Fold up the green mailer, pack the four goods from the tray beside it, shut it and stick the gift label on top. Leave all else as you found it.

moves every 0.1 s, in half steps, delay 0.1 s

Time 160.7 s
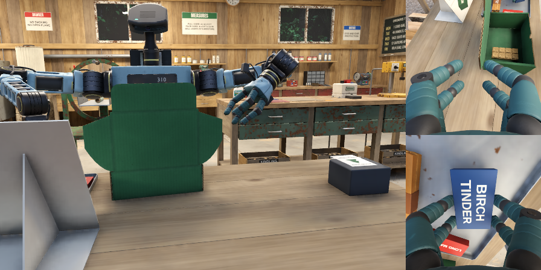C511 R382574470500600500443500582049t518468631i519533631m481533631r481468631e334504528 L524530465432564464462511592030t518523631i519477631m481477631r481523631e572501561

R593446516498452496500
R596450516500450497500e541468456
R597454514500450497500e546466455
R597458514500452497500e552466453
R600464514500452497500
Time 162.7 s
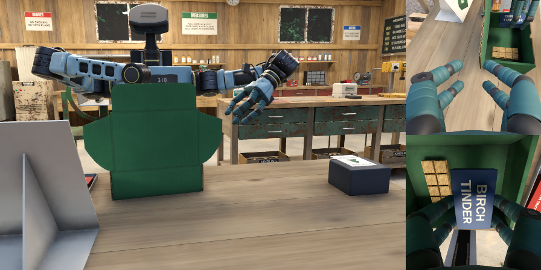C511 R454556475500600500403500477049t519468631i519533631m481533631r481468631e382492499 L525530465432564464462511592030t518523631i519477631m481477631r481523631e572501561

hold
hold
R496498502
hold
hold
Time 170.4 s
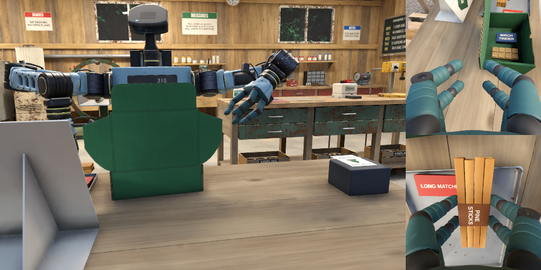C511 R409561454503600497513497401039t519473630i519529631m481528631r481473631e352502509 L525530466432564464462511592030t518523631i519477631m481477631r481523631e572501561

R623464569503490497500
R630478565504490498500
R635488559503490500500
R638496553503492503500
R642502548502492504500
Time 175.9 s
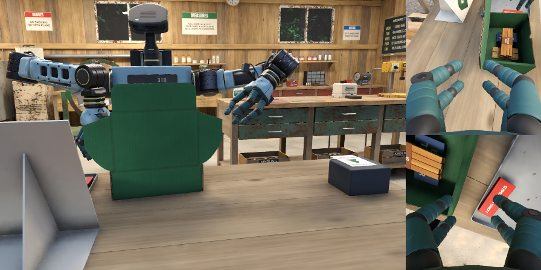C511 R424557472502600502416503447056t519463631i519536631m481536631r481464631e357495508 L525530465432564464462511592030t518523631i519477631m481477631r481523631e572501561

R439538491500548503500
R441546491499548504500
R447556490497550503500
R454560489497548503500
R467544492496534502500
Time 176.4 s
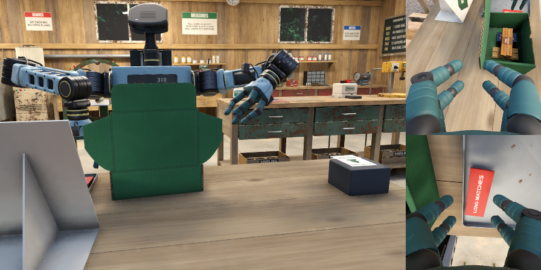C511 R412566470501600501402501479056t519463631i519536631m481536631r481464631e349498512 L525530465432564464462511592030t518523631i519477631m481477631r481523631e572501561

hold
hold
R499502501
R500500503500500500500
hold
R500506500
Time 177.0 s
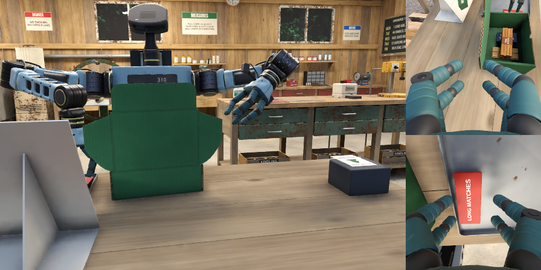C511 R409571469500600500400500490056t519463631i519536631m481536631r481464631e348501513 L525530465432564464462511592030t518523631i519477631m481477631r481523631e572501561

R500516500
R500528500
R500534500
R496530499
R487518499
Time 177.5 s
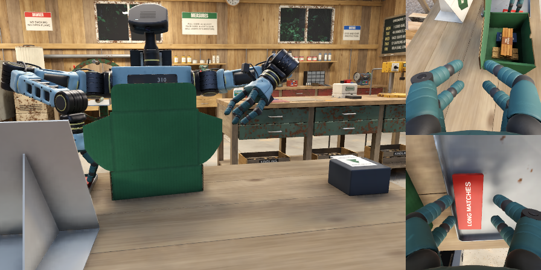C511 R409575468500600500400500490056t519463631i519536631m481536631r481464631e348502512 L525530465432564464462511592030t518523631i519477631m481477631r481523631e572501561

R482510500e497498503
R479508500
R477510498
R477514498
R482516500500500503500t500500501r500507501
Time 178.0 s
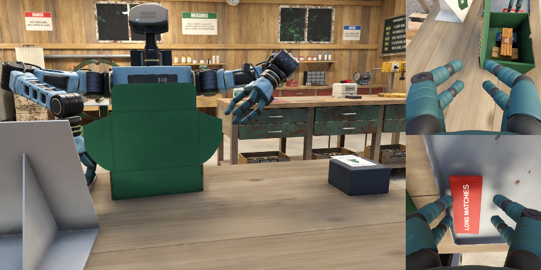C511 R406577468501600500400501490057t519463631i519536631m481536631r481458630e347502513 L525530466432564464462511592030t518523631i519477631m481477631r481523631e572501561

R494516500
R503508503r500502500
hold
Rr500499500
hold
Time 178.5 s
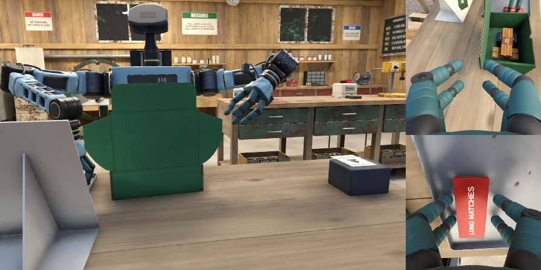C511 R405579468500600500400500490057t519463631i519536631m481536631r481464631e347503513 L525530465432564464462511592030t518523631i519477631m481477631r481523631e572501561

R499500501
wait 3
Rt500505500i500495500m500495500r500505500
hold
Rt500505500i500495500m500495500r500505500
Rt500505500i500495500m500495500r500505500
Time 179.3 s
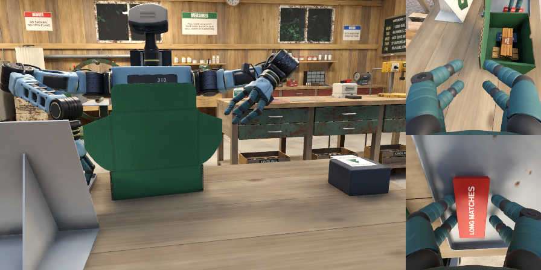C511 R405579468500600500400500490049t519467632i519533631m481533631r481467631e347503513 L525530465432564464462511592030t518523631i519477631m481477631r481523631e572501561

Rt500506500i500495500m500495500r500505500
Rt500506500i500495500m500495500r500505500
Rt500501500i500500501m500499500r500502500
Rt500504499i500494499m500494499r500506499
Rt500508497i500487497m500488497r500512497
Rt500511497i500483496m500484496r500516496
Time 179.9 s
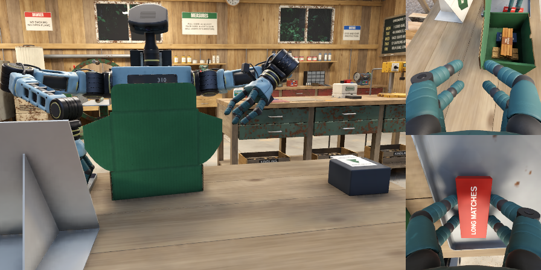C511 R405579468500600500400500490041t519472631i519530631m481529631r481471631e347503513 L525530465432564464462511592030t518523631i519477631m481477631r481523631e572501561

R499490501m500484496
R499472501t500509498i500484496
R506452505499492499500
R517436507497476497500
R529430512497462497500
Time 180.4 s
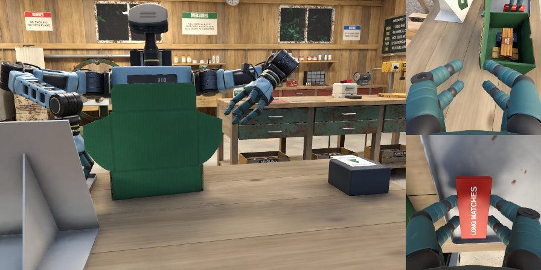C511 R405575468500600500401500488039t519473631i519528631m481528631r481473631e346502514 L525530465432564464462511592030t518523631i519477631m481477631r481523631e572501561

R539432516497454497500
R545436516499450499500
R550444515499450499500
R553450515501450499500
R556458515501450499500
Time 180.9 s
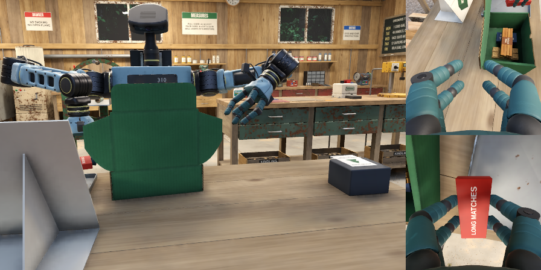C511 R414562470502600498410501457039t519473631i519528631m481528631r481473631e348498513 L525530465432564464462511592030t518523631i519477631m481477631r481523631e572501561

R557464514501450499500e543478476
R559468512500450500500
R560474511500450500500
R563478510500450500500
R564482509501450499500
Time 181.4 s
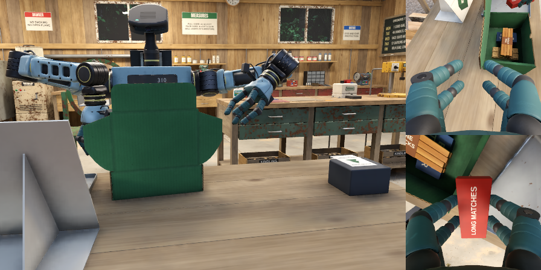C511 R426555473502600500431501428039t519473631i519528631m481528631r481473631e356494508 L525530465432564464462511592030t518523631i519477631m481477631r481523631e572501561

R564486509501450499500
R564490509501450499500
R566492507500450497500
R564496506499450499500
R564498506499450499500
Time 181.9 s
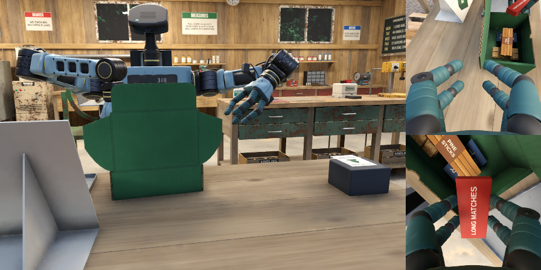C511 R440553474502600501460502408039t519473631i519528631m481528631r481473631e367493503 L525530465432564464462511592030t518523631i519477631m481477631r481523631e572501561

R564502506499450499500
R565504505499450499500
R567506503499450499500
R567508503497450500500e567504488
R567512503497450500500e570504490
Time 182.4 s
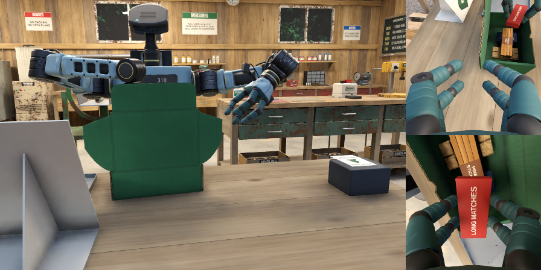C511 R454553474502600501495501400039t519473631i519528631m481528631r481473631e379494499 L525530465432564464462511592030t518523631i519477631m481477631r481523631e572501561

R568516502497450503500
R555516501497460503500
R534510501499474501500
R514504502
hold
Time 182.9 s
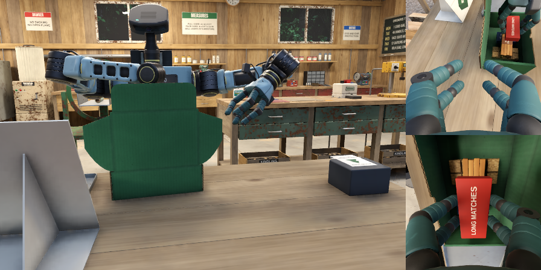C511 R465556474499600501523501403039t519473631i519528631m481528631r481473631e392495498 L525531465432564464462511592030t518523631i519477631m481477631r481523631e572501561

R497498503499500499500
hold
hold
R499520501
R499540501
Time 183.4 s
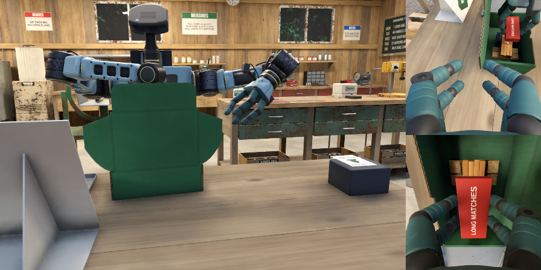C511 R465556474500600500524500403039t519473631i519528631m481528631r481473631e392495498 L525530465432564464462511592030t518523631i519477631m481477631r481523631e572501561

R497558503
R496562502
R497556503
R497544503
R497528503
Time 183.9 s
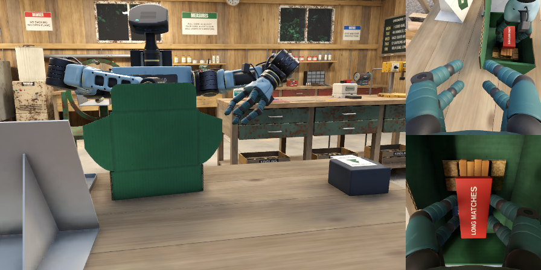C511 R465567474500600500523500403039t519473631i519528631m481528631r481473631e393500497 L525531465432564464462511592030t518523631i519477631m481477631r481523631e572501561

hold
hold
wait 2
R497496500t500504499i500492498m500492498r500507498
R497488500t500501500i500501500m500500501r500499500
R497462500t500498500i500502500m500502500r500498500
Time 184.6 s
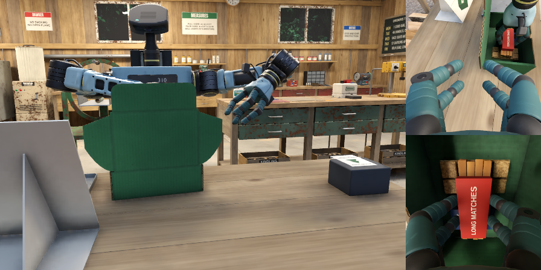C511 R465570474500600500524500403040t519473631i519529631m481528631r481472631e393502496 L525530465432564464462511592030t518523631i519477631m481477631r481523631e572501561

R492436500500500497500t500496500i500504500m500504500r500496500
R460424499499502486500t500492500i500506500m500507499r500493500
R423426499500502473500
R398428495499504462500t500496500i500503500m500503500r500496500
R387428488500504457500e335500544
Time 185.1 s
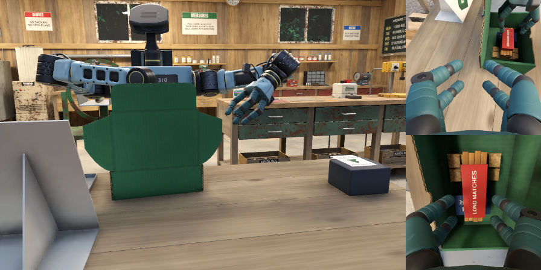C511 R459558474509600499523497403054t519465631i519535631m481535631r481465631e384498498 L525531466432564464462511592030t518523631i519477631m481477631r481523631e572501561

R390426480499506456500e349506556
R396424472499506456500
R399426463500506455500
R401426455502506456500
R405430442502504456500
